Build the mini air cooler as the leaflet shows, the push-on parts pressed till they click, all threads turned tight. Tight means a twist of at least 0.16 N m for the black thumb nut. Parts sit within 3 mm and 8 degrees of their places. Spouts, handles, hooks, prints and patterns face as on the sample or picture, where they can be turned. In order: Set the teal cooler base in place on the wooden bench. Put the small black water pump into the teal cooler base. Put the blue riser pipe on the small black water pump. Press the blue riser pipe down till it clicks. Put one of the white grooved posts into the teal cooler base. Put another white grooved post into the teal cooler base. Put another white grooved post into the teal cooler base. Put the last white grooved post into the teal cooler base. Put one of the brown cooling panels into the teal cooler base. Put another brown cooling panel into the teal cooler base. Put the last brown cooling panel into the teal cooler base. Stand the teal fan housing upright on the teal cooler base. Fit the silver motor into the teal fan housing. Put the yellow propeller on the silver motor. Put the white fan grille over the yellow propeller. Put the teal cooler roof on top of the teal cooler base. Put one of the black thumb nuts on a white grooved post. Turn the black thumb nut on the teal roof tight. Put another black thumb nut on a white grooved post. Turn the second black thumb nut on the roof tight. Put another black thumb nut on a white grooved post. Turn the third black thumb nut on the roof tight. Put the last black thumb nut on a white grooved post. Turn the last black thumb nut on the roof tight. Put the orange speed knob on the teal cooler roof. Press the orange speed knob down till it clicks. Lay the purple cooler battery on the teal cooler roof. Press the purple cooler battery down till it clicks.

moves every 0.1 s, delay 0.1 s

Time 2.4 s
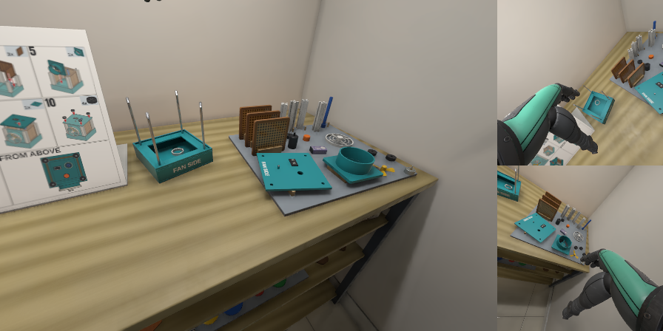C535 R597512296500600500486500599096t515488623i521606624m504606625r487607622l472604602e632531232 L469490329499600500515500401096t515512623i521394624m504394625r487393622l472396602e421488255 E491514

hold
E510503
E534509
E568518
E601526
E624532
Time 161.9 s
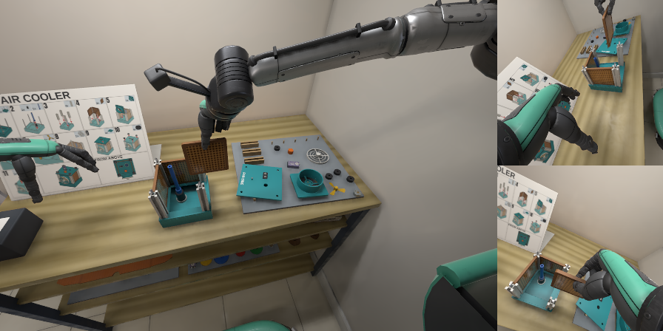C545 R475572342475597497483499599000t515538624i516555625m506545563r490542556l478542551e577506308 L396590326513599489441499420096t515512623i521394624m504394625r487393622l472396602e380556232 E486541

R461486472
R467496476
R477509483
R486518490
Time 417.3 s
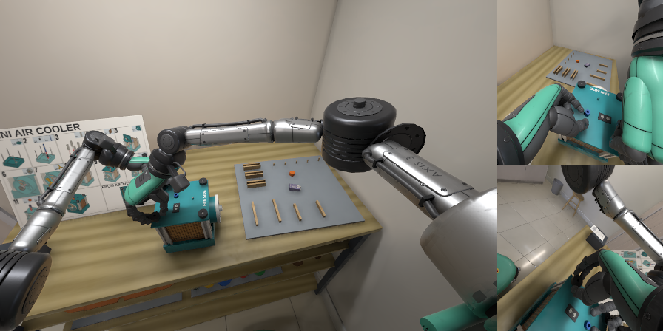C542 R443608321500600501409500458018t515529624i524562625m506562625r489543556l478542550e544544317 L445612344544574449429493430005t515468624i515439625m506456574r490459566l478461559e416576272 E486541

R499504503 Li492477501r500501500
R499505503500500500500
R499506503
R499507503
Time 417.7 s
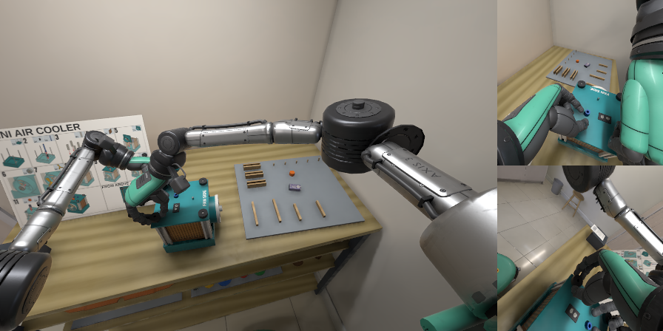C542 R443609321499600502409500458018t515529624i524562625m506562625r489543556l478542550e544544317 L445612344544574449429493430006t515468624i515439625m506456574r490460566l478461559e417576272 E486541

R499507503 Li492476501
R499507503
R499506503e499499500 Lr499500500
R499501503 Li492476501
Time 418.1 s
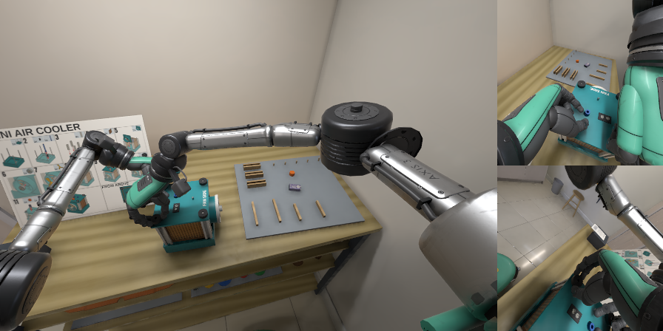C542 R443611321499600502409500458018t515528624i524562625m506561625r489543556l478542550e544545317 L445612344544574449429493430006t515468624i515439625m506456574r490460566l478461559e417576272 E486541

R499501503
Li492476501
hold
Lr501500501
Li492475501
Rt502515496i499492498m499493497
Rt501507498i500497499m500497499 L499517499497499502500
Rt500499500i500501500m501500500
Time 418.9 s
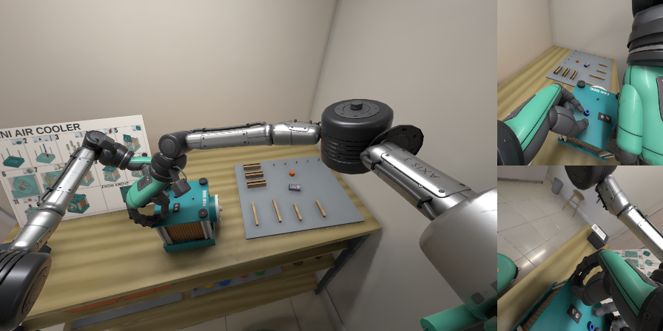C542 R443611321499600502409500458018t515528624i524562625m506561625r489543556l478542550e543544317 L445612344543574449429493430006t515468624i515438625m506456574r490460566l478461559e417576272 E486541

Rt500499500m500501500
Rt500499500i499502500m500502500
Rt500498500i500502500m500502500 Li492476502
Rt500496500i500504500m500504500
Rt500495500i500506500m500507500r500498504l500499504
Rt500498500r500499503l500499503 Li492476501
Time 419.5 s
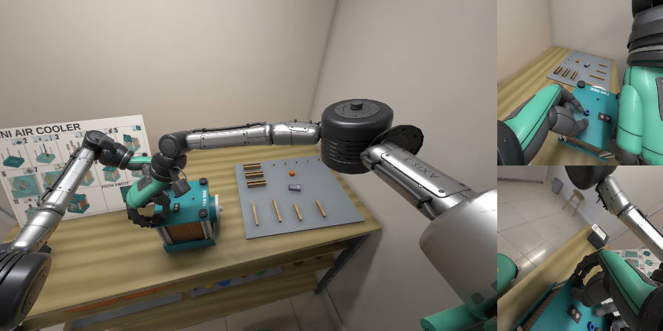C542 R443611321499600502409500458027t515524624i524566625m506566625r489543556l478542551e544544317 L445612344544574449429494430006t515468624i515438626m506456574r490460567l478461559e417576272 E486541

Rm500503500r500498506l501498505
Rr500500504l500500503 Lr499500500
Rr500500504l500500503
Rr500500502l500500503 Li492475501
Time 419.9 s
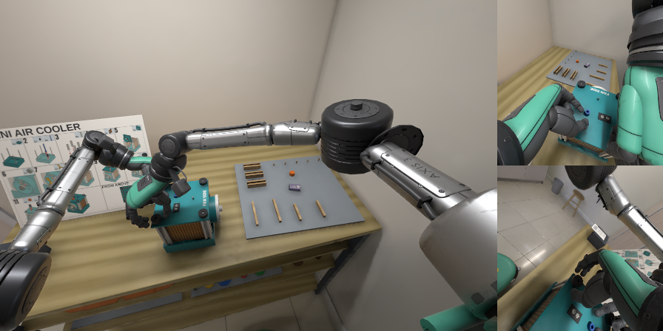C542 R443611321499600502409500458033t514522624i524570625m506570625r490541562l478540556e544544317 L445612344544574449429494430006t515468624i515439626m506456574r490460566l478461559e417576272 E486541

Rr500500502l501500502 Li492475500
hold
Rr500499501l501500501 Lr500500499
Lr501500500
R497500502r500499501l500499501
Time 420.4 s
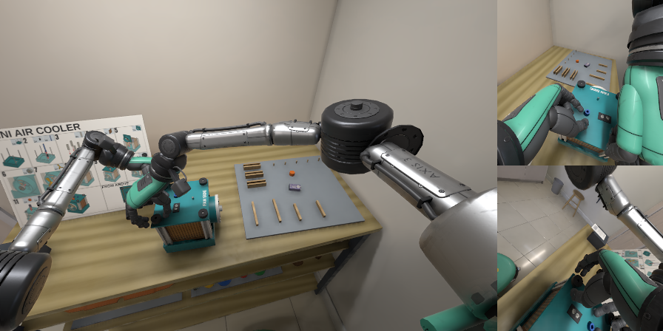C542 R443611321499600502409500458033t514523624i524570625m506570625r490541565l479540559e544544317 L445612344544574449429493430006t515468624i515438625m506456574r489460565l478461559e417576272 E486541

R495499498
R493500489
R490501483 Li492475502
R482501486t502503500 Lr500501501
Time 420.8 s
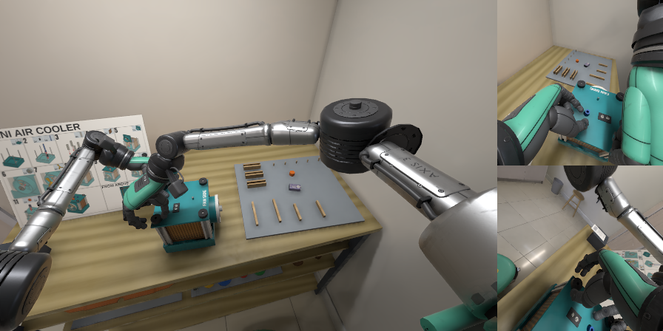C543 R442611319499600502409500458035t513520624i524570625m506570625r490540566l478539560e543544317 L445612344543574449429493430006t515468624i515438624m506456574r490460565l478461559e417576272 E486541

R475501497t502507500
R476502512t499510500 Li492475502r500500501
R485502524t494509499
R502502529t491505499
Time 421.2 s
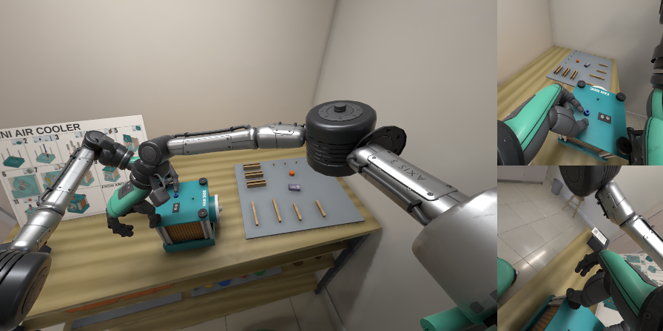C542 R435610316500600501409500458032t523523625i524570625m506570625r490540566l478539560e536545316 L445612344544574449429493430006t515468624i515438625m506456574r490460566l478461559e416576272 E486541

R516503522t493500500
R523502509t497498500 Li492477500
R521502494t499495501 Li492477500r499500500
R510502482t502493501
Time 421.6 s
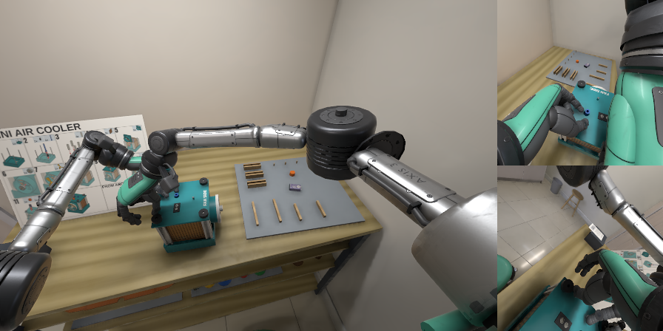C543 R439611323499600502409500458025t511530623i524570625m506570625r490540566l478539560e539546316 L445612344544574449429494430006t515468624i515438626m506456574r490460566l478461559e417576272 E486541

R496502478t506495501 L499516499
R482502483t508500501e484496498
R474502495t507506500 Lr500499501
R475502510t503511499 Li492475501
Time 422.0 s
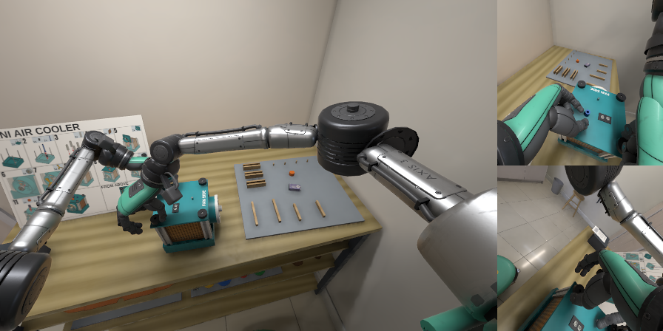C543 R441611316499600502409500458040t511515625i524570625m506570625r490540566l478539560e541545317 L445612344544574449429493430006t515468624i515439625m506456574r490460566l478461559e416576272 E486541

R484502523t496513499 L499517499
R501502529t493509499 Li492476501
R515503524t490501500
R523503510t492495501 Lr501501500
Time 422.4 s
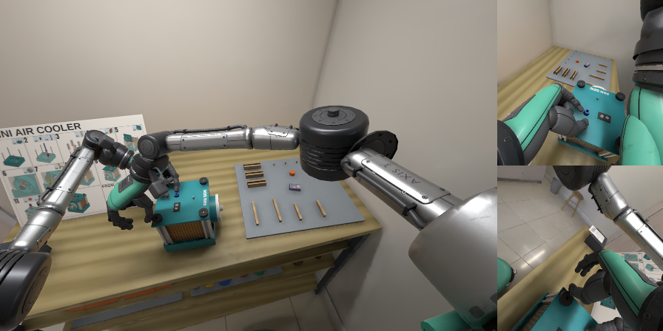C542 R435610320500600502409500458024t520531623i524570625m506570625r490540566l478539560e535546315 L445612344544574449429494430007t515468624i515437625m506456574r490459566l478461559e417576272 E486541

R522503495t495489502
R511503482t500488502e514492504
R498503477t506490502
R482503483t509497501
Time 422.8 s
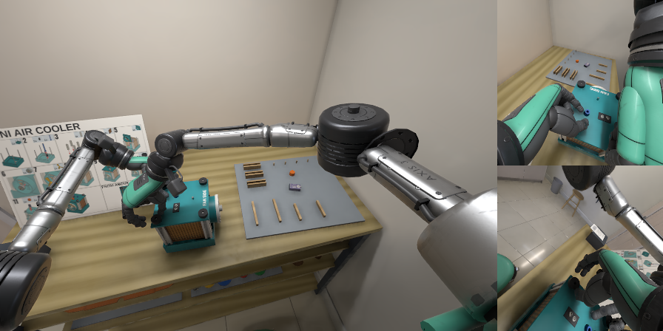C543 R442610320499600502409500458032t506523623i524570625m506570625r490540566l478539560e543545317 L445612344543574449429493430006t515468624i515438625m506456574r490460566l478461559e416576272 E486541

R474503495t510504501
R475503510t506511500 Li492476502
R484503522t498516499 L499517499
R500503529t494513499
